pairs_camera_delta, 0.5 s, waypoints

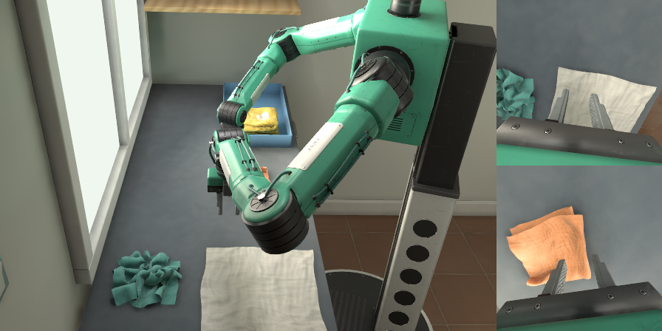R -50 11 1694, 0 83 56, -100 4 -6, 42. L -52 118 1359, -3 83 55, 100 1 5, 34. Base. Camera 1782, 3 -83 -55

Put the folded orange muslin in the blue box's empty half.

R: position x=+3 y=+33 z=+21 rotation rx=-0.3 ry=+2.0 rz=+1.9 | L: position x=+0 y=+0 z=+0 | base forward=+0 left=+0 turn_left=+0.0
